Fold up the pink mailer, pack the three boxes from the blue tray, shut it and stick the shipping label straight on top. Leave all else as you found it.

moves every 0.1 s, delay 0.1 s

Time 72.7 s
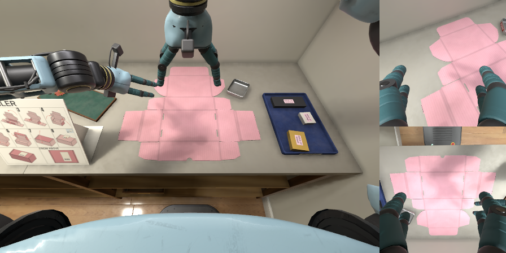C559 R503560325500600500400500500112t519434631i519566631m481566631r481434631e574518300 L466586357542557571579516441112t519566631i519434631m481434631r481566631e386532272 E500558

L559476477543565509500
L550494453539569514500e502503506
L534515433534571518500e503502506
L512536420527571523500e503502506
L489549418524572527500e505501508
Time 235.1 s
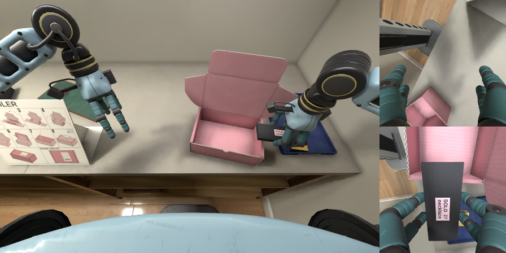C558 R567602312501600500516499599049t519467631i519533631m481533631r481467631e627550264 L450589315517594470453534581112t519566631i519434631m481434631r481566631e388557279 E500558

R434500512500503501500
R434499512500503501500
R433499512500504501500
R445500510e461499544
R467500505
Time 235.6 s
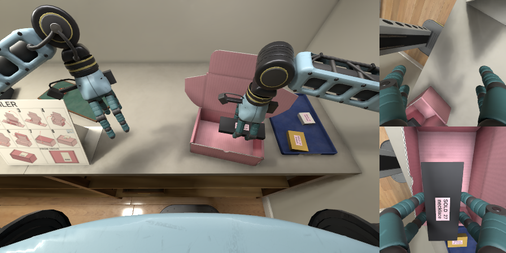C559 R538602317501600500522500598049t519467631i519533631m481533631r481467631e610550289 L450589315518594470453534581112t519566631i519434631m481434631r481566631e388557279 E500558

hold
hold
hold
hold
hold
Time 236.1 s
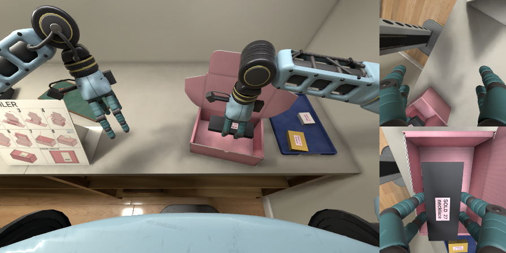C559 R536602318500600500522500598049t519467631i519533631m481533631r481467631e608550292 L450589315518594470453534581112t519566631i519434631m481434631r481566631e388557279 E500558

hold
R500500500
hold
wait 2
R502519503
R504537506500501500500
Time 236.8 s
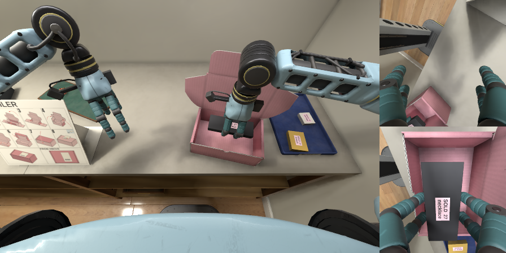C559 R536603318500600500522500598049t519467631i519533631m481533631r481467631e608550292 L450589315518594470453534581112t519566631i519434631m481434631r481566631e388557279 E500558

R504548505
R503547504
R501544501
R501539500e497513501
R500530500
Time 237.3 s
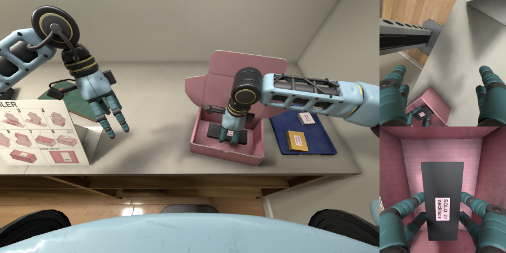C559 R537623320500600500523500597049t519467631i519533631m481533631r481467631e607559291 L450589315518594470453534581112t519566631i519434631m481434631r481566631e388557279 E500558

R500521500
R500511499
hold
hold
Rt500506499i500490498m500490498r500510498
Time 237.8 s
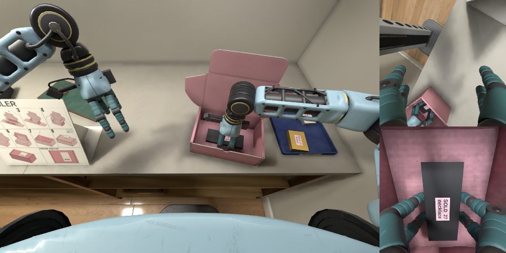C559 R537630321500600500523500597050t519467631i519533631m481533631r481467631e606560292 L450588315518594470453534581112t519566631i519434631m481434631r481566631e388557279 E500558

R501501499t500502500i500497500m500497500r500503500
Rt500499500i500501500m500501500r500499500
Rt500497500i500503500m500503500r500497500
Rt500495500i500505500m500505500r500495500
Rt500490500i500510500m500510500r500490500
Rt500490500i500511500m500511500r500489500
Rt500491500i500510500m500510500r500490500
Rt500498500i500507500r500493500
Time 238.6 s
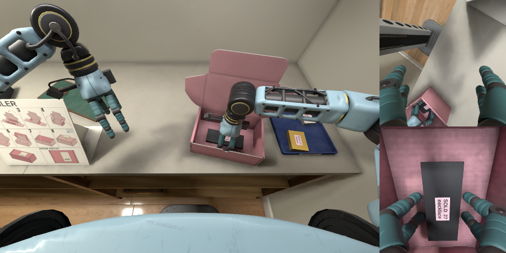C559 R537630321500600500523500597071t519456631i519543631m481543631r481457631e606560292 L450588315518594470453534581112t519566631i519434631m481434631r481566631e388557279 E500558

Rt500502500m500502500
Rt500504500i500496500m500495500r500505500
Rt500507500i500488500m500488500r500513500
Rt500510500i500482499m500483499r500518499
Ri500486500r500513500
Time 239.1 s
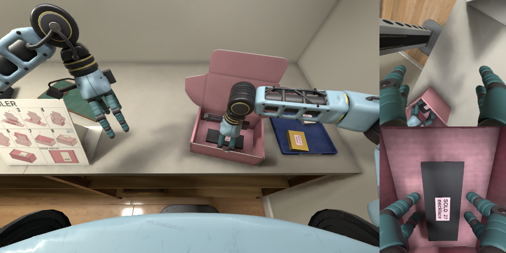C559 R537630321500600500523500597065t519459631i519541631m481540631r481459631e606560292 L450588315518594470453534581112t519566631i519434631m481434631r481566631e388557279 E500558

Rt500503500i500495500m500495500r500505500
Rt500505500i500494500m500495500r500507500
R500498499t500503500i500496500m500497500r500505500
R500487499t500502500i500498500m500498500r500504500
R500472499t500499500i500501500m500502500r500500501
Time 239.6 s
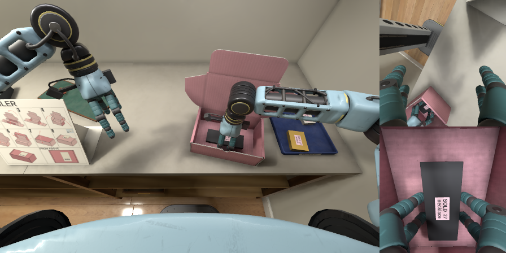C559 R537629321500600500523500597052t519465631i519534631m481534631r481466631e606560292 L450588315518594470453534581112t519566631i519434631m481434631r481566631e388557279 E500558

R500456497r500501500
R501446495m500501500r500501500
R504446493500496500500
R511452491500491500500
R526470489500481500500t500496500i500505500m500505500r500494500e519485481
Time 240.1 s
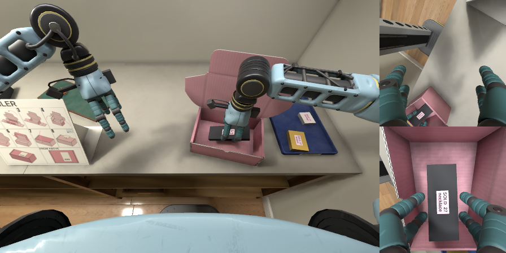C559 R538607319500600501518499598054t519464631i519535631m481536631r481466631e610552290 L450588315518594470453535581112t519566631i519434631m481434631r481566631e388557279 E500558

R541487488499471500500t500493500i500508500m500508500r500491500
R550498487499465500500m500507500
R553501486500463499500t500496500i500505500
R554501486500462499500
R554501486500462499500
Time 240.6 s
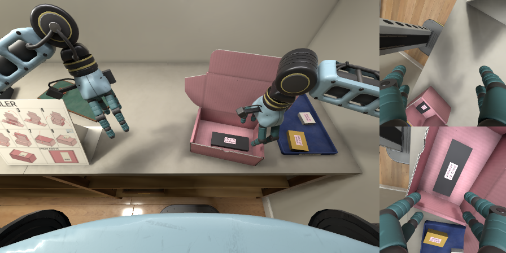C559 R559604313499600501468499595069t519457631i519542631m481543631r481457631e623550271 L450588315518594470453535581112t519566631i519434631m481434631r481566631e388557279 E500558

R553501486499462499500
R553501487499462499500
R553501490500462499500
R554501494500462499500
R554501506500464499500
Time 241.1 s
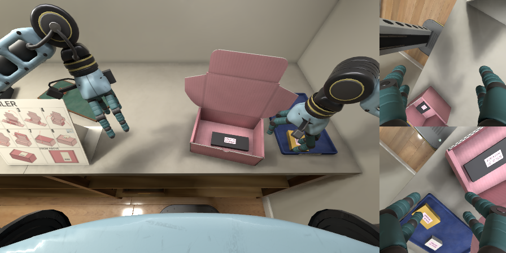C558 R583605309499600501420499560070t519457631i519543631m481543631r481457631e630550248 L450588315518594470453534581112t519566631i519434631m481434631r481566631e388557279 E500558

R554501517500466499500
R553502525500468499500
R549506525500472499500
R534520517500481499500
R516533507
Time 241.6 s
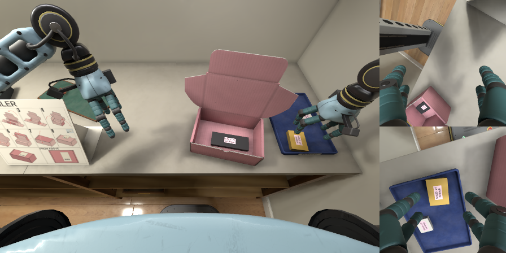C559 R605608318499600500402499519070t519457631i519543631m481543631r481457631e630550246 L450588315518594470453534581112t519566631i519434631m481434631r481566631e388557279 E500558

R504528501
hold
R500503499501500499500
R500500499
hold
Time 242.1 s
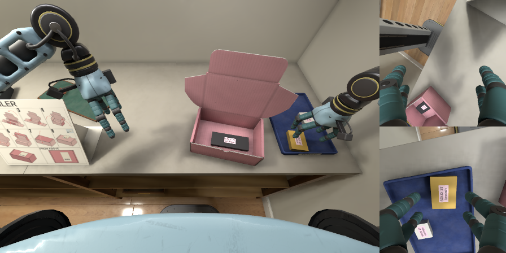C558 R606615319500600500401500516070t519457631i519543631m481543631r481457631e631550246 L450588315518594470453534581112t519566631i519434631m481434631r481566631e388557279 E500558

R499502499
R498511500
R497522500500499500500
R498528500
R498528500
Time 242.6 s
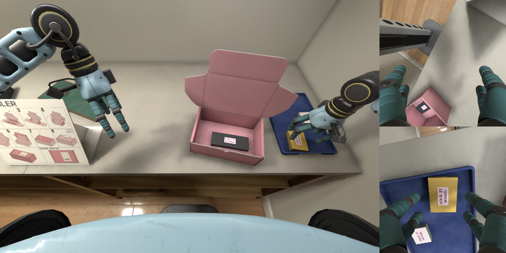C559 R605623319500600500401500515070t519457631i519543631m481543631r481457631e630551248 L450588315518594470453534581112t519566631i519434631m481434631r481566631e388557279 E500558

R499524499
R499520499
R499513499
R499505499
hold
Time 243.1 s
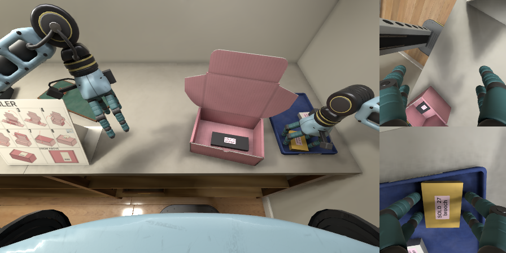C559 R605630319500600500401500515070t519457631i519543631m481543631r481457631e630552250 L450588315518594470453534581112t519566631i519434631m481434631r481566631e388557279 E500558

hold
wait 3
R500499498
hold
hold
R499499499
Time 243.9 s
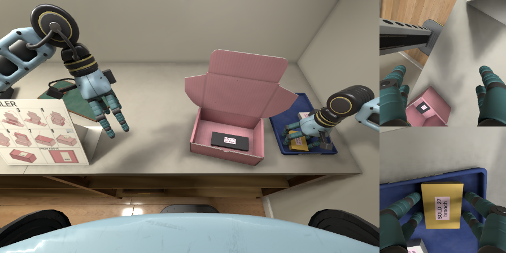C558 R605630319500600500401500515070t519457631i519543631m481543631r481457631e630552249 L450588315518594470453534581112t519566631i519434631m481434631r481566631e388557279 E500558

hold
Rt500505500i500495500m500495500r500504500
hold
Rt500505500i500495500m500495500r500504500
Rt500505500i500495500m500495500r500505500
Rt500505500i500495500m500495500r500505500
Rt500505500i500495500m500495500r500505500
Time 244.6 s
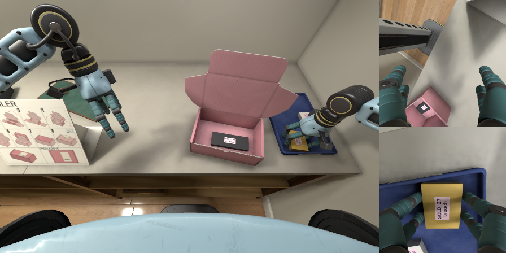C558 R605630319500600500401500515056t519464631i519537631m481536631r481463631e630552249 L450588315518594470453534581112t519566631i519434631m481434631r481566631e388557279 E500558

Rt500499500i500500499m500499500r500505500
Rt500502500i500497500m500497500r500503500
Rt500506499i500491499m500491499r500508499
Rt500510499i500485498m500486498r500512498
Ri500485498m500485498r500514498
Rt500509499m500486498
R500497499
R500486499
R499471499
